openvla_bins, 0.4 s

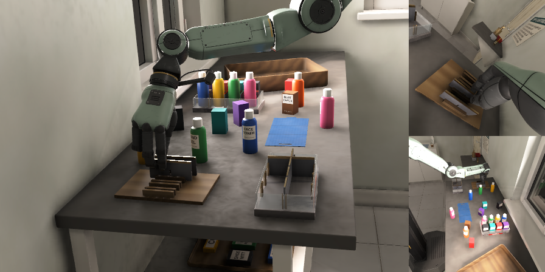R -102 55 1133, -5 93 37, -29 34 -89, 0, tips 19 45 150, 31 64 151, 9 64 151, -13 48 79. Base. Camera 482, -6 -94 -34

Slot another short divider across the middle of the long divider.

147 88 106 125 127 128 0 129 135 126 128 125 127 128 125 126 128 128 124 128 128 128
